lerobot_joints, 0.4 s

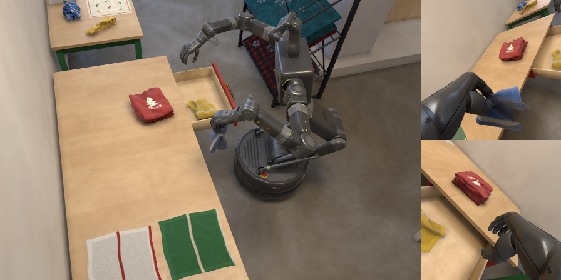R joints 83 53 -65 100 72 -55 13, 606 -192 883, 17 11 -98, 82 53 21, 44, tips 15 17 125, 21 76 126, 4 76 126, -13 77 122, -28 80 109. L joints 103 91 -62 108 99 -74 3, 445 429 1022, 13 -4 -99, -95 29 -14, 0, tips 14 -44 122, 16 -59 125, 4 -59 126, -12 -53 122, -28 -54 110. Torso joints 172. Base. Camera 563 1588 2383, -4 -62 -78, -100 0 6
{"right_j1.pos": 83.2, "right_j2.pos": 52.8, "right_j3.pos": -64.7, "right_j4.pos": 99.9, "right_j5.pos": 71.6, "right_j6.pos": -55.0, "right_j7.pos": 12.9, "right_grip.pos": 46, "right_thumb_x.pos": 14.8, "right_thumb_y.pos": 16.9, "right_thumb_z.pos": 124.6, "right_index_x.pos": 21.1, "right_index_y.pos": 76.3, "right_index_z.pos": 125.6, "right_middle_x.pos": 3.9, "right_middle_y.pos": 76.4, "right_middle_z.pos": 125.6, "right_ring_x.pos": -12.8, "right_ring_y.pos": 76.9, "right_ring_z.pos": 121.7, "right_little_x.pos": -27.9, "right_little_y.pos": 79.6, "right_little_z.pos": 109.5, "left_j1.pos": 103.5, "left_j2.pos": 91.5, "left_j3.pos": -62.4, "left_j4.pos": 108.4, "left_j5.pos": 98.7, "left_j6.pos": -74.3, "left_j7.pos": 2.6, "left_grip.pos": 0, "left_thumb_x.pos": 14.3, "left_thumb_y.pos": -44.1, "left_thumb_z.pos": 121.5, "left_index_x.pos": 16.0, "left_index_y.pos": -59.2, "left_index_z.pos": 125.5, "left_middle_x.pos": 3.5, "left_middle_y.pos": -58.6, "left_middle_z.pos": 125.9, "left_ring_x.pos": -12.3, "left_ring_y.pos": -52.6, "left_ring_z.pos": 122.2, "left_little_x.pos": -27.7, "left_little_y.pos": -53.6, "left_little_z.pos": 109.6, "t1.pos": 172.4, "forward.pos": 0.0, "left.pos": 0.0, "turn_left.pos": 0.0}

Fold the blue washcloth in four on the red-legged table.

{"right_j1.pos": 83.2, "right_j2.pos": 52.8, "right_j3.pos": -64.7, "right_j4.pos": 99.9, "right_j5.pos": 71.6, "right_j6.pos": -55.0, "right_j7.pos": 12.9, "right_grip.pos": 46, "right_thumb_x.pos": 14.9, "right_thumb_y.pos": 16.6, "right_thumb_z.pos": 124.6, "right_index_x.pos": 21.0, "right_index_y.pos": 75.8, "right_index_z.pos": 125.6, "right_middle_x.pos": 3.9, "right_middle_y.pos": 75.8, "right_middle_z.pos": 125.6, "right_ring_x.pos": -12.8, "right_ring_y.pos": 76.4, "right_ring_z.pos": 121.7, "right_little_x.pos": -27.9, "right_little_y.pos": 79.2, "right_little_z.pos": 109.4, "left_j1.pos": 102.4, "left_j2.pos": 91.2, "left_j3.pos": -63.0, "left_j4.pos": 111.4, "left_j5.pos": 95.3, "left_j6.pos": -73.5, "left_j7.pos": 7.9, "left_grip.pos": 0, "left_thumb_x.pos": 19.8, "left_thumb_y.pos": -72.9, "left_thumb_z.pos": 105.3, "left_index_x.pos": 19.6, "left_index_y.pos": -37.1, "left_index_z.pos": 116.4, "left_middle_x.pos": 4.6, "left_middle_y.pos": -45.8, "left_middle_z.pos": 119.9, "left_ring_x.pos": -12.2, "left_ring_y.pos": -51.8, "left_ring_z.pos": 121.9, "left_little_x.pos": -27.6, "left_little_y.pos": -53.5, "left_little_z.pos": 109.6, "t1.pos": 172.4, "forward.pos": 0.0, "left.pos": 0.1, "turn_left.pos": 0.0}
